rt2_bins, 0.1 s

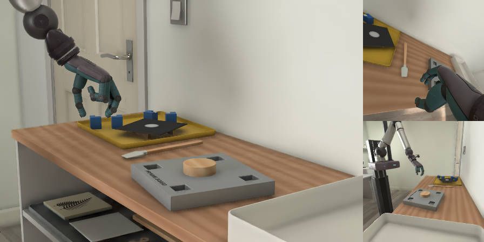R 475 169 133, 0 0 -100, 100 4 0, 43, tips 15 18 124, 24 75 125, 6 76 125, -10 40 66, -21 39 59. Base. Camera 562 -1214 419, 8 97 -22, 100 -8 0

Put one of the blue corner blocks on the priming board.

0 131 147 126 127 127 131 141 128 128 128 128 128 128 128 128 128 128 128 128 128 128 128 128 128 128
